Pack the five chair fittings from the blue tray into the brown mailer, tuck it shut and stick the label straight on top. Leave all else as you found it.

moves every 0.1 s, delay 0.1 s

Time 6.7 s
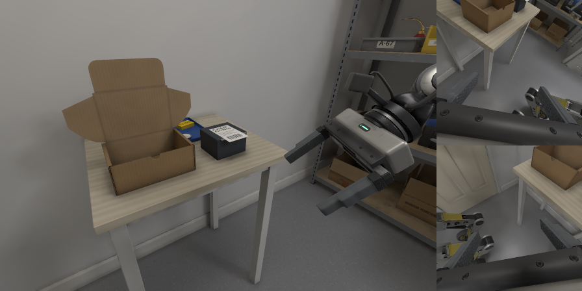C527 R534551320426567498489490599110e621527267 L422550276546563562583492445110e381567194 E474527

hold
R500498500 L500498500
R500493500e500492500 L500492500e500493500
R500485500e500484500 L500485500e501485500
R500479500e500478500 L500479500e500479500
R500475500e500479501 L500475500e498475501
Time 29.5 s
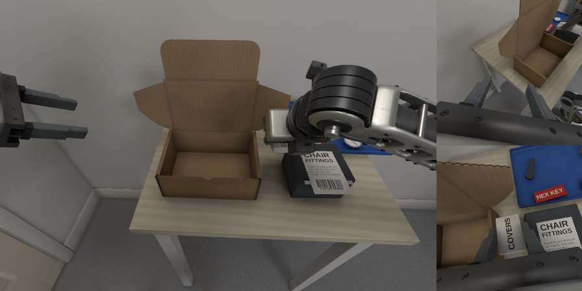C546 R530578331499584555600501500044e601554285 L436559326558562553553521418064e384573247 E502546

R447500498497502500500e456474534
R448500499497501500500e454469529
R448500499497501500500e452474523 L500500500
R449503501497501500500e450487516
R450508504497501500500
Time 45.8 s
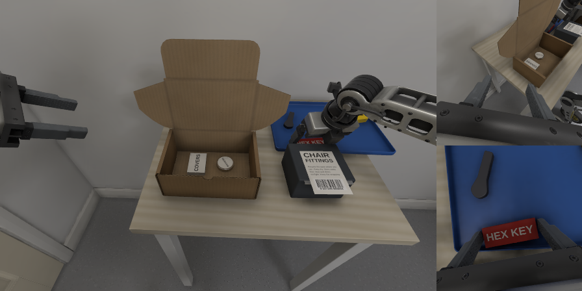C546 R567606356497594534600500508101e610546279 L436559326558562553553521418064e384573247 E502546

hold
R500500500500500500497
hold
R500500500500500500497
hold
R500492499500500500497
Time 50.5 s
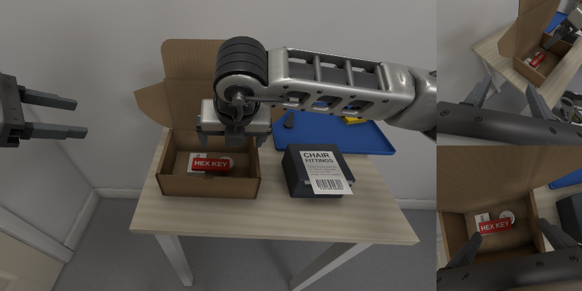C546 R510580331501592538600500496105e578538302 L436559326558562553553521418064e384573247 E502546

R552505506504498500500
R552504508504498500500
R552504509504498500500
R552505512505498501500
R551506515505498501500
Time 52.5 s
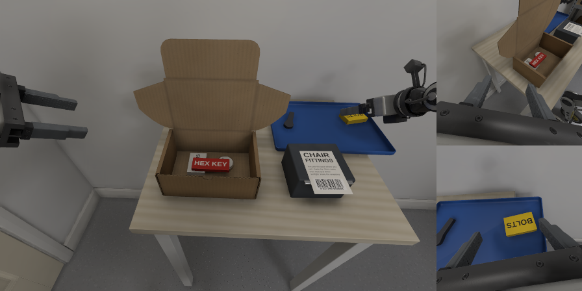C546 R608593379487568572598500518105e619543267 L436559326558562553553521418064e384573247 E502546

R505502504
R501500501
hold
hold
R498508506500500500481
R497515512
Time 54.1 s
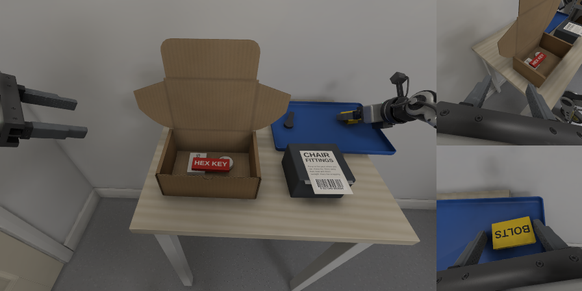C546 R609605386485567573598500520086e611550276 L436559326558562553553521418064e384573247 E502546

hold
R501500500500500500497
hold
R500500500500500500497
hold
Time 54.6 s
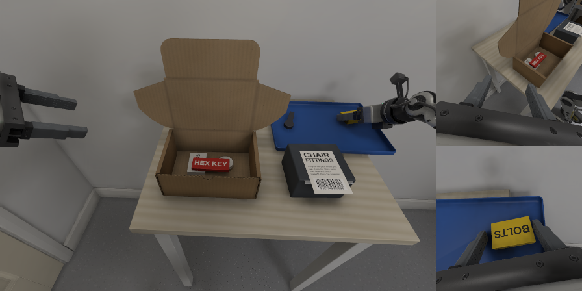C546 R610605386485567573598500520083e611550276 L436559326558562553553521418064e384573247 E502546

R500500500500500500497
hold
R500500500500500500497
hold
R500500500500500500497
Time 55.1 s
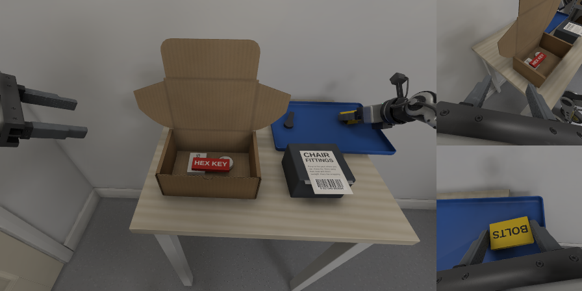C546 R610605386485567573598500520074e611550276 L436559326558562553553521418064e384573247 E502546

hold
R500500500500500500497
hold
R500500500500500500497
hold
R500493499
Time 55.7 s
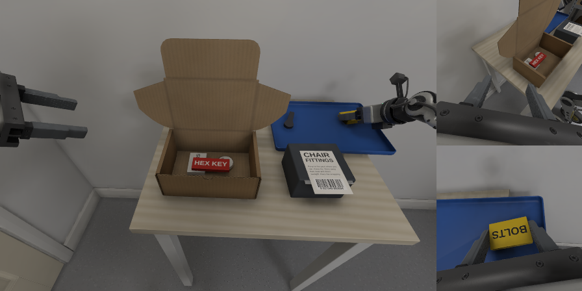C546 R610605386485567573598500520069e611550276 L436559326558562553553521418064e384573247 E502546

R500479497500501500500
R495467491500501500497
R486463482499502500500
R475470473498502500500
R466482468497503500500
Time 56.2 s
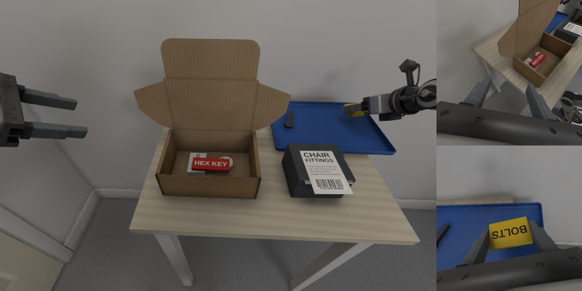C546 R607593382487568572598500518069e617543271 L436559326558562553553521418064e384573247 E502546

R461491466497503500500
R459493466497503500500
R458494465496503500500
R458494466496503500500
R458494467496503500500
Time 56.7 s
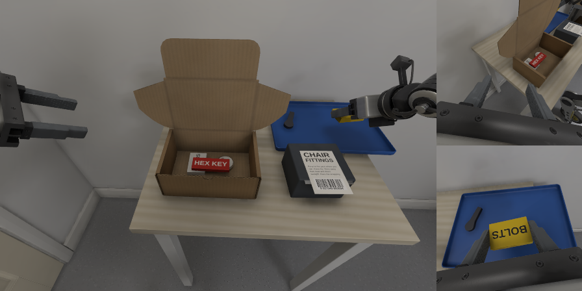C546 R586586364492571569599500512069e623538261 L436559326558562553553520418064e384573247 E502546

R458493468496503500500
R457492468496503500500e495497511
R456493469497504500500
R455493471497504499500
R454494473496503500500
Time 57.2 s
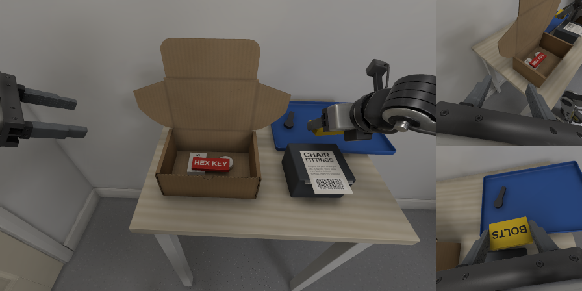C546 R564582346496576565600500505069e621538264 L436559326558562553553520418064e384573247 E502546

R452494476497503500500
R451495479497503500500
R449496482497502500500e463502541
R449497485497502500500
R448497488497502500500
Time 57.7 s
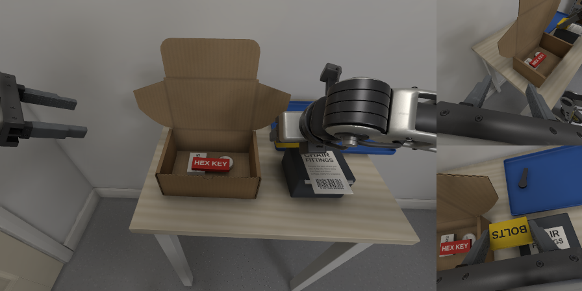C546 R537579334500579561600500500069e607540283 L436559326558562553553521418064e384573247 E502546

R447498490497502500500
R447498492498502500500
R447499492498502500500e444494524
R450506497498502500500e449488519
R456517504e456499511
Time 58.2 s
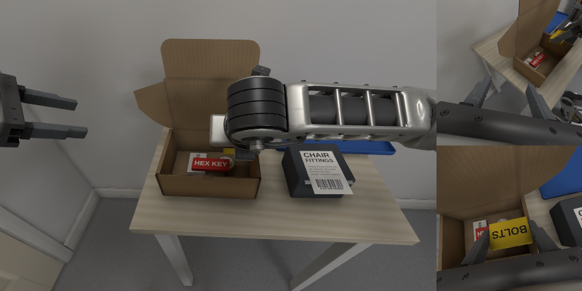C546 R509579328503582557600499495069e578541301 L436560326558562553553521418064e384573247 E502546

R470528511499501501500e471510504
R487533516e489515499
R499533516
R501526510
R501520504
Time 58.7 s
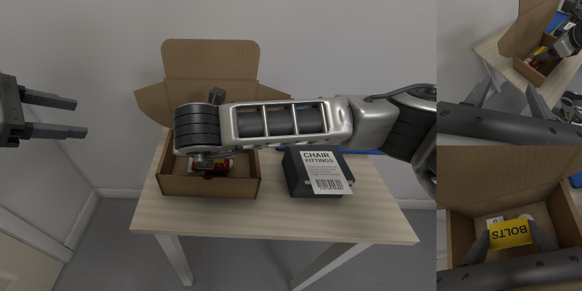C546 R495592334504583556600500493069e565545304 L436559326558562553553521418064e384573247 E502546

R501517500
R501512500
hold
hold
hold
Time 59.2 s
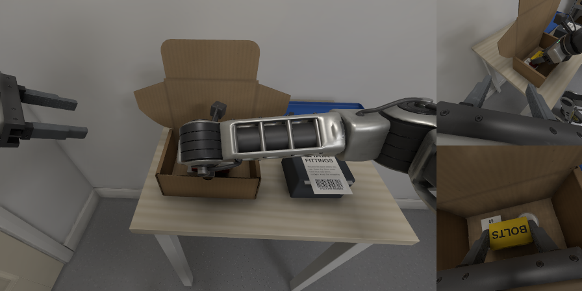C546 R496599335503583556600500494069e566548303 L436559326558562553553521418064e384573247 E502546

hold
hold
hold
hold
hold
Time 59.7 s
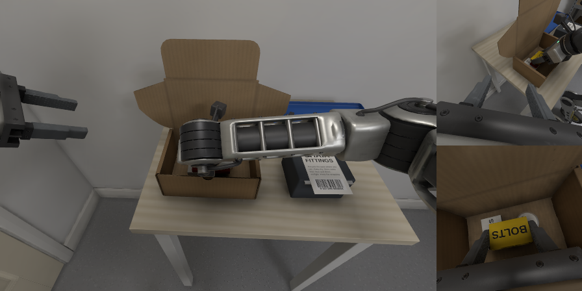C546 R496599335503583556600500494069e566549303 L436559326558562553553520418064e384573247 E502546

hold
hold
hold
hold
hold
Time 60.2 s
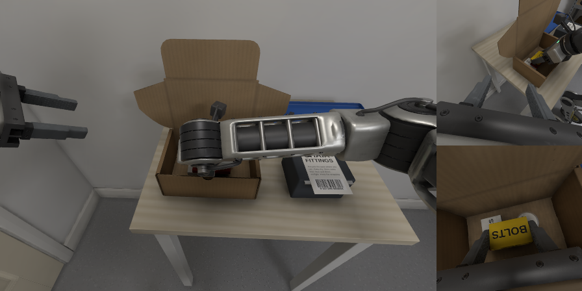C546 R496599335503583555600500494069e566549303 L436559326558562553553521418064e384573247 E502546

R500500500500500500500
hold
hold
hold
R500500500500500500511
hold
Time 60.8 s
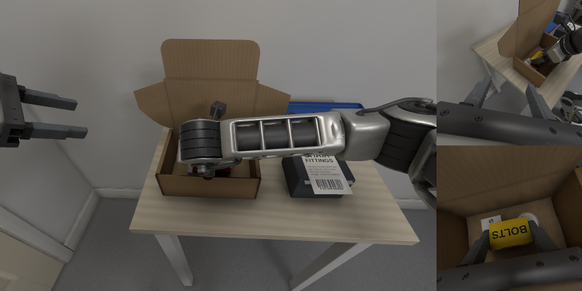C546 R496599335503583555600500494069e566548303 L436559326558562553553520418064e384573247 E502546

hold
hold
R500496498501500500500
R500485494
R501472489
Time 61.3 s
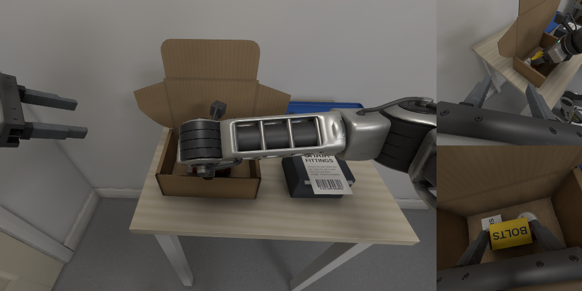C546 R495598334503583556600500494080e566548303 L436559326558562553553521418064e384573247 E502546

R504462485
R512460486
R527468490
R541481495
R549494500499500500500
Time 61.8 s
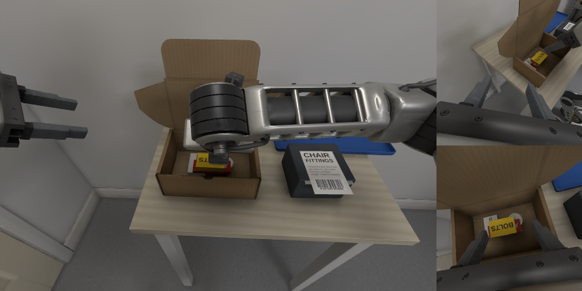C546 R504580328503583556600500494080e572541303 L437559326558562553553520418064e384573247 E502546

R551501504
R551504506
R550505508499500500500
R550505510e544496468
R549505513e539494467
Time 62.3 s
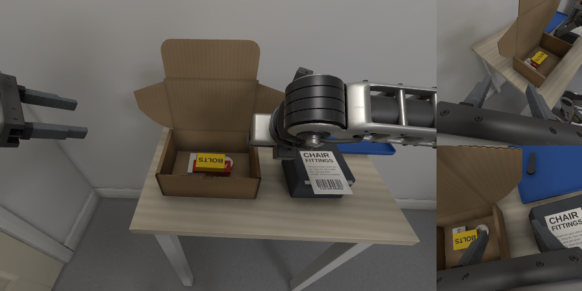C546 R531581331503584555600501494080e598540291 L436559326558562553553520418064e384573247 E502546

R548505517e532496468
R547506521499500500500e528497469
R545506525e521497474
R541507529e512499483
R533510536499501500500e503500496
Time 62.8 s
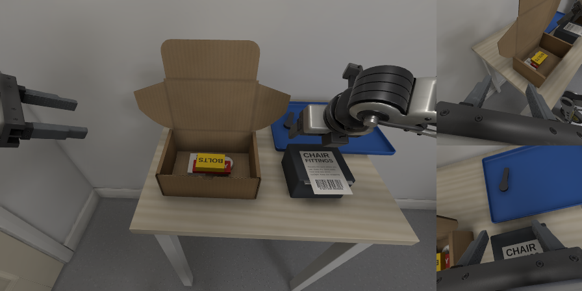C546 R557584342503584554600501494080e615537274 L436559326558562553553521418064e384573247 E502546

R521511541
R504512545499501499500
R490513544498501499500
R481512541
R479510535499501500500
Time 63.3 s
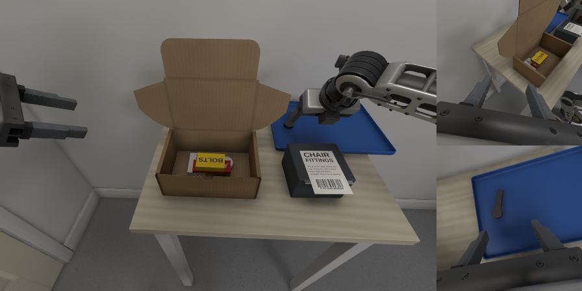C546 R562590364504586551600500492080e610539281 L437559326558562553553520418064e384573247 E502546

R482507526499501500500
R487505517
hold
hold
hold
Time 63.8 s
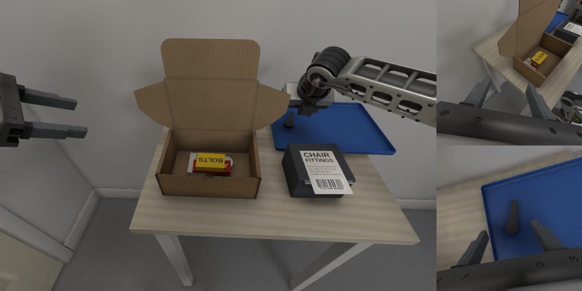C546 R556593374504587550600500492080e598541291 L436559326558562553553521418064e384573247 E502546

R501510504500501500475
R502520508
R501523507
R501520505500501500500
R501517503
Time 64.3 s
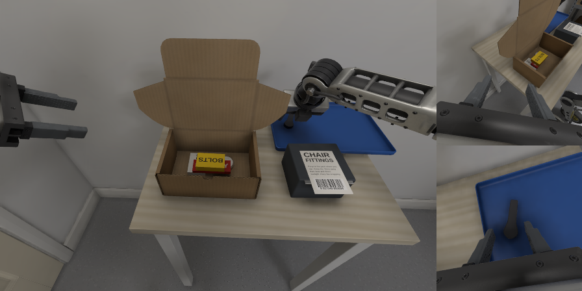C546 R556601377505587550600500491055e596544292 L436559326558562553553521418064e384573247 E502546

R500514501
R500507500
R500502500
hold
hold
R500500500500500500497
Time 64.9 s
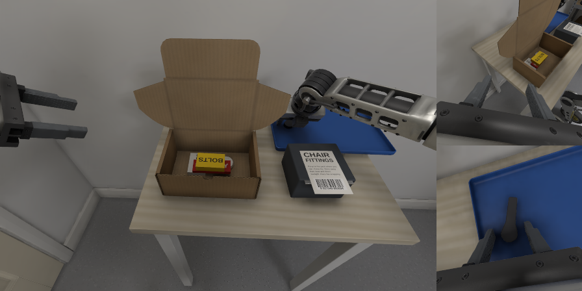C546 R556606377505587550599500490055e595547292 L436559326558562553553521418064e384573247 E502546

hold
R500500500500500500497
hold
R500500500500500500497
hold
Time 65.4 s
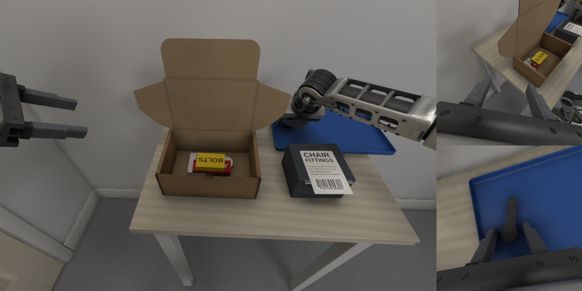C546 R556606377505587550599500490046e595547292 L436559326558562553553521418064e384573247 E502546

R500500500500500500497
hold
R500500500500500500497
hold
R500500500500500500497
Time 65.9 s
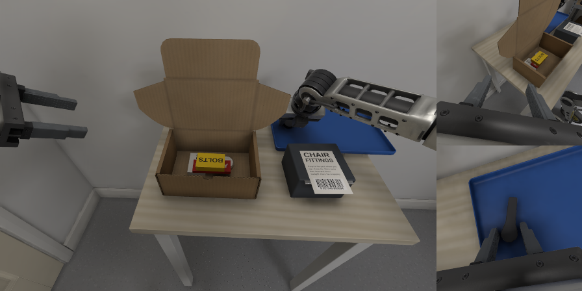C546 R556606377505587550599500490040e595547292 L436559326558562553553521418064e384573247 E502546

hold
R500500500500500500497
hold
R500500500500500500497
hold
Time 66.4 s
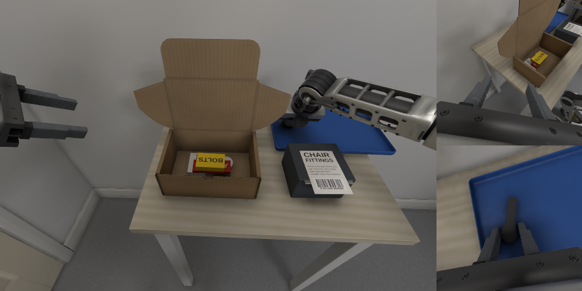C546 R556606377505587550599500490031e595547292 L436559326558562553553521418064e384573247 E502546

R500500500500500500497
hold
R500500500500500500497
hold
R500497499
R499484498
R501470496500499500500
